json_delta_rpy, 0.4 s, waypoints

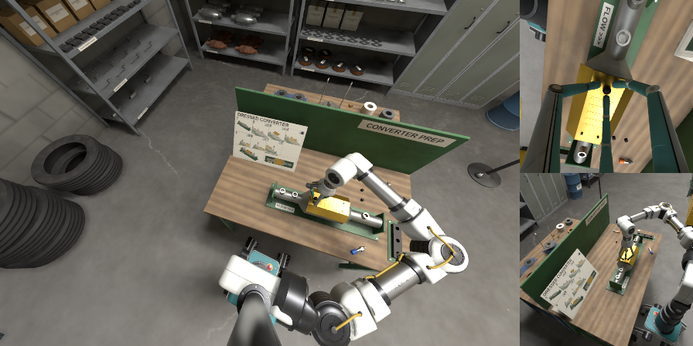R 472 -116 152, 1 2 -100, 100 -9 0, 26, tips 0 -20 199, 17 10 200, -17 10 199. Base. Camera 97 19 991, 41 19 -89, 41 -91 -1

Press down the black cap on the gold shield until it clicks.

{"arm": {"position": {"x": 0.9, "y": -1.0, "z": 16.8}, "rotation": {"roll": -1.3, "pitch": 0.6, "yaw": 0.0}, "thumb": {"thumb_x": 0.0, "thumb_y": -0.1, "thumb_z": 0.0}, "index": {"index_x": 0.2, "index_y": 0.0, "index_z": -0.1}, "middle": {"middle_x": -0.2, "middle_y": 0.0, "middle_z": 0.0}}, "base": {"forward": -0.1, "left": -0.1, "turn_left": 0.0}}
